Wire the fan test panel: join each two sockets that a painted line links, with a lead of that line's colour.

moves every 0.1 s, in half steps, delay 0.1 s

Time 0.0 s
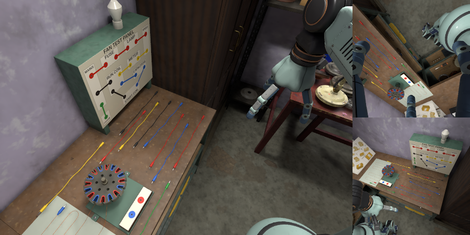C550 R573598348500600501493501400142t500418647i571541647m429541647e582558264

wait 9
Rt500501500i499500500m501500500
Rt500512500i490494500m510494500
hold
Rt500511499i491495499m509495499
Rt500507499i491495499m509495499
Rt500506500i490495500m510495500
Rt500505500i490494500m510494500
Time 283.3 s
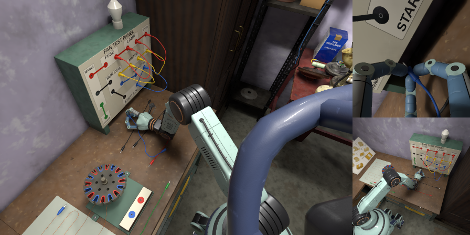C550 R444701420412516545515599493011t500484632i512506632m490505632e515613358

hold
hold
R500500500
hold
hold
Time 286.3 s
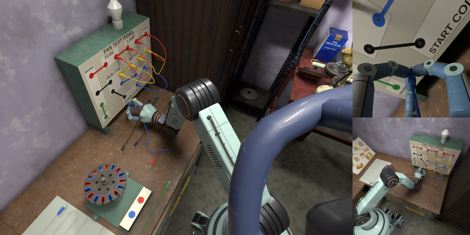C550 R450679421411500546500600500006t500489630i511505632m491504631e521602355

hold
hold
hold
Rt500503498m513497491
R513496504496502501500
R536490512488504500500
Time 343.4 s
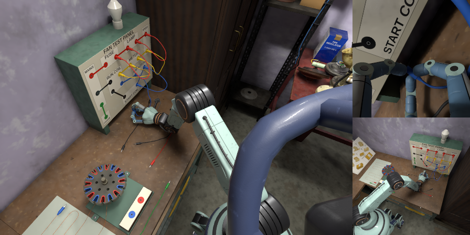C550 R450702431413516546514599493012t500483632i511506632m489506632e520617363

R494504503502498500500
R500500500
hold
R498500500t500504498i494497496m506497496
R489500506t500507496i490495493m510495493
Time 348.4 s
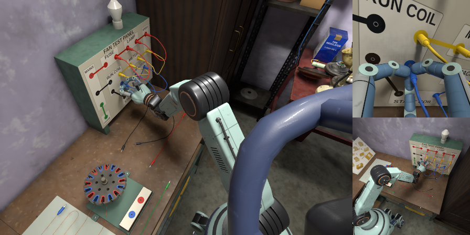C550 R446659433421502561560520577006t500489631i511502634m489503635e522591346

Rm504502497
Ri496503497
R498500502m505501497
Ri495502497m506501497
Ri495502497
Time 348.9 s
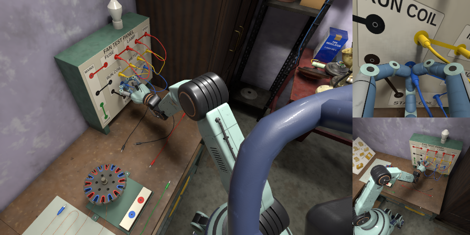C550 R446659433421502561560520577007t500490632i511505633m489506634e521591346

R500500500i494502497m507500496
Ri493501497
Rm507499496
Ri492500497m508499496
hold
Ri491500496m509499495
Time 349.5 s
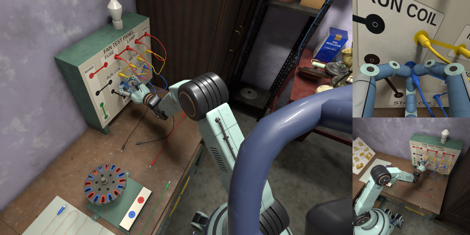C550 R446659433421502561560520577007t500490632i511506633m489506633e522591346

hold
Ri491500496m510498495
Ri490500496
hold
R498500500i489500495m511498494
R494500501
R494500503i489499494m512497493
hold
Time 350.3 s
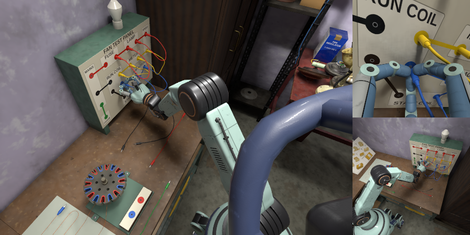C550 R445659433421502561560520577007t500490632i511506634m489506634e521591346

Ri488499494m513497493
R496500501
Rm514497493
R500500500i487499493m514497492
R504500497
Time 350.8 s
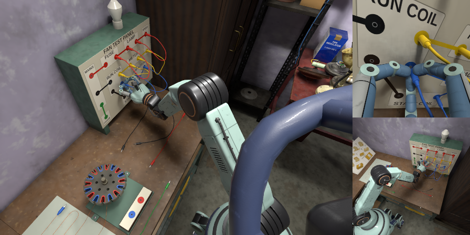C550 R445659433421502561560520577007t500490632i511505634m489505634e521591346

R509500494m515497491
R513500494i486498492
R513500494
Ri485498492m516497490
hold
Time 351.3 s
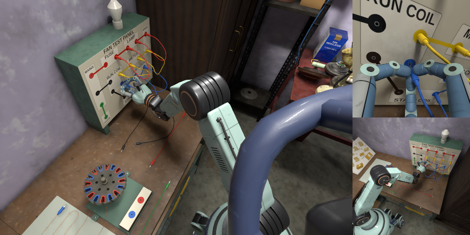C550 R448659431421502561560520577006t500490632i511505634m489505634e522590345

Ri484498491
Rm516497489
Rm517497489
R500500500496500501500i484499490
R498500500487502506500i483499490m517497488
R498500500479504509500m518497488
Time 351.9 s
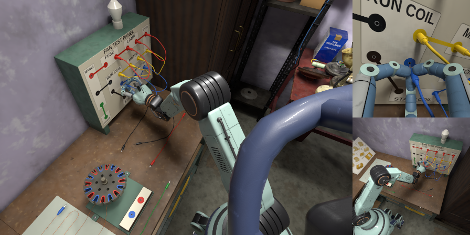C550 R448659431421503561560522577006t500490632i511505634m489505634e522590345

R498500500478504512500i483498489
R500500500478504512500i482498489m518496487
R500498500476504512500
R498498500475504510500i482498488m519496487
R498500500477504510500
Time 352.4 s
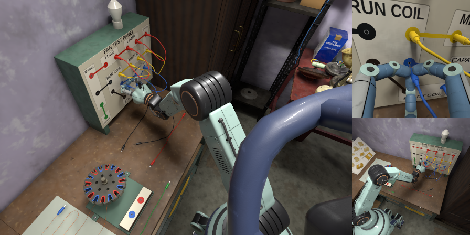C550 R448659432423508563559545567006t500490632i510505634m489505634e523588343

R498500500479504509500i481498488m520497486
R498498500477504510500i481498487
R498498500478504512500
R500500500478504512500m520497485
R498500502481504509500
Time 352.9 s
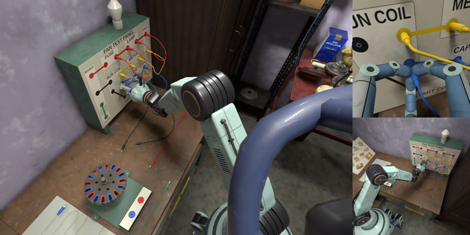C550 R447659432424514563556563553006t500490632i510505633m490505634e523586341

R493500505i480499487m521497485
R489500506i480499486
R489500506
R490500504m521497484
hold
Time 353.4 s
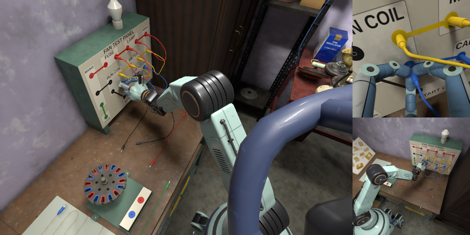C550 R445659433424516563555568548006t500490632i510505633m490505633e523587342

Ri479498486m522497484
hold
hold
R494500503i478498486
R491500506m523497484
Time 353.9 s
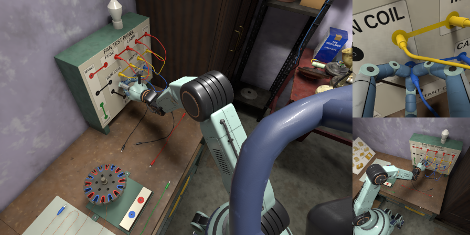C550 R445659433424516563555568548006t500490632i510505633m490505633e522587342

R489498506i478498485
R489498506m523497483
R490500504i477497485
hold
Rm524497483
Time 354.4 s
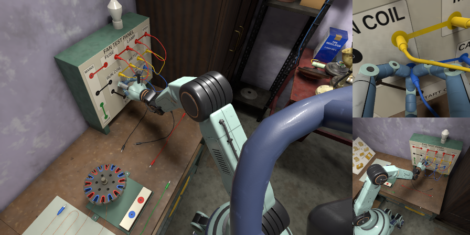C550 R444659434424516563555568548006t500490632i510506633m490505633e522587342

hold
R498502500500500500500i476497485
hold
Ri476496484
Rm524497482
R498500500t500501501i475496484
Rm525497482
hold
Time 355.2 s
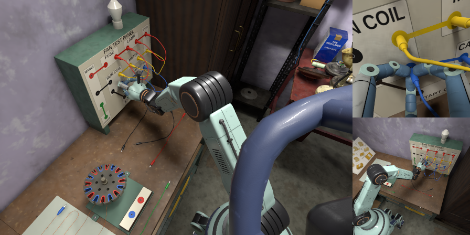C550 R444659433424516563555568548006t500490634i510506633m490505633e522587342

Rt500501500i475496483
Rt500500499
Rt500495499i480499484m521500483
Rt500494499m520500483
Ri481500484m519501483
Rt500498500i481500485
Ri482500486m518501485
Rm517501486
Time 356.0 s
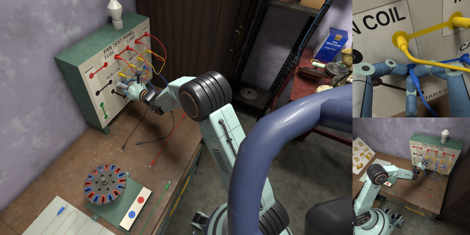C550 R444659434424516563555568548011t500484633i511507631m490506631e522587342

Rt500499500i484500488m515502487
R504502499i485500489m515502488
Ri485500489m514502489
Ri486500491m513501491
R508502499503490506500i487501491
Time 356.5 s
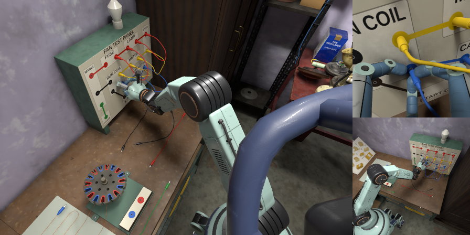C550 R444659434424516563555568548012t500484633i511508630m490508629e522587342

R516502497509476517500t500501500i488500493m511501494
R523504494511470520500t500502499i496498499m503499499
R531504489511472520500t500504498i497497499m502497499
R525500490507480515500t500510494i490492493m509492494
R509502494503490506500t500517488i480488482m519488483
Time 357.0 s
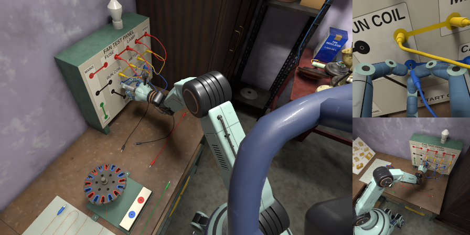C550 R448659432412500547534570563011t500486631i511507631m488507630e525594351

Rt500519484i475486473m525486474
R500500500m526487474
R498498502i474487473
R493500505
R489500506
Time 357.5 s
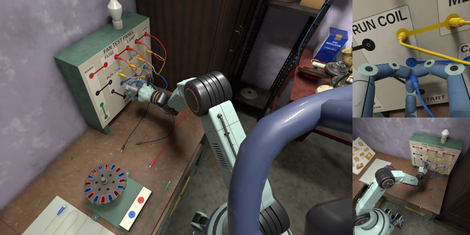C550 R448659432411499545531570564006t500490630i511505630m489505630e525595352

R487500504m525486473
R488500504
R491500506
R493500505
R492500503
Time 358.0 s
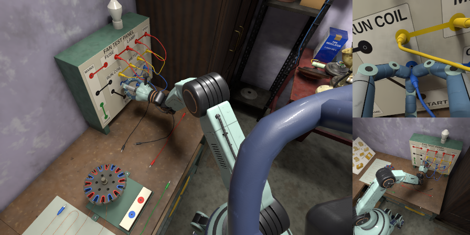C550 R446659433411499545531570564006t500491630i511505630m489505630e524596352

R492500503
hold
hold
R500500500
R506500497
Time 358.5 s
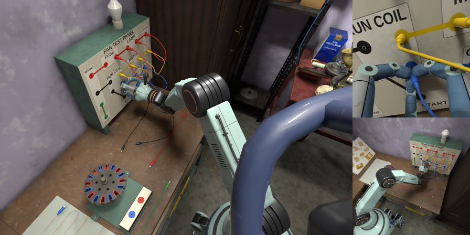C550 R446659433411499545531570564006t500491630i511505630m489505630e524596352

R512500496
R513500494
R509500494
hold
hold
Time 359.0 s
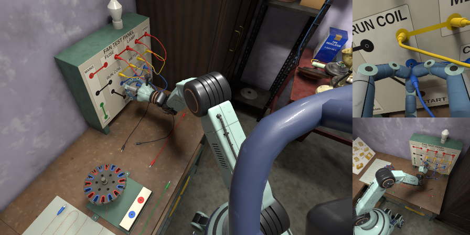C550 R448659432411499545531570564006t500491630i511505630m489505630e525595352

hold
R500500500497506492500
R498498500494514487500
R496496499491518485500
R496498501491518485500
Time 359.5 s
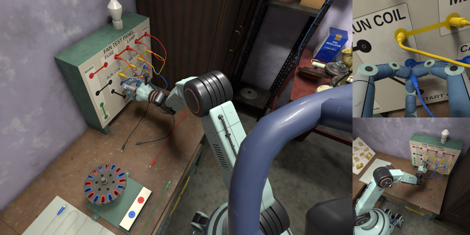C550 R447659432415507552542570559006t500491630i511505630m489505630e525590347

R498498500491518485500
R496498501492518487500
R492498501494510491500t500520484i472485471m528485472
R488500504
R493500505
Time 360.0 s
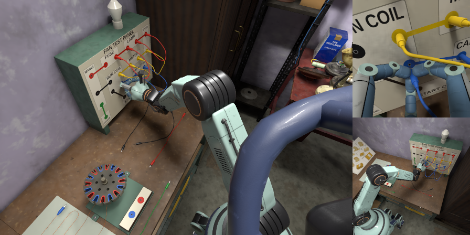C550 R446659433422518560554568550006t500491631i511505632m489505631e524586342

R497500505t500521481i471485468m529484469
R496500503
hold
hold
hold
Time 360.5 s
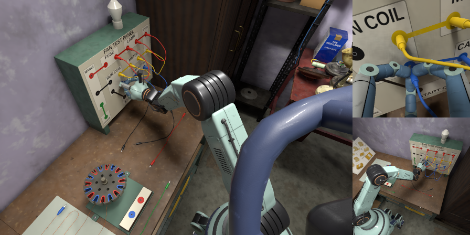C550 R445659433422518560554568550006t500491631i511505632m489505632e524586342

R498502502
R496502503
hold
R496502503
hold
R496502503
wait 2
R500502502
R498504500
R500502500
R500500500
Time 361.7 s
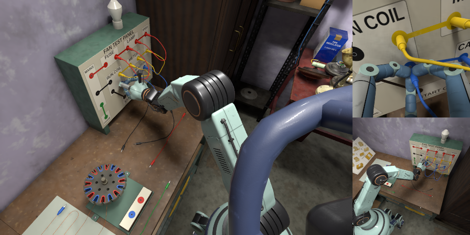C550 R445659433422517560554568550006t500491631i511505632m489505632e523587342

hold
R496500501
R496500503
R494500503
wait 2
R496498503
R494498503
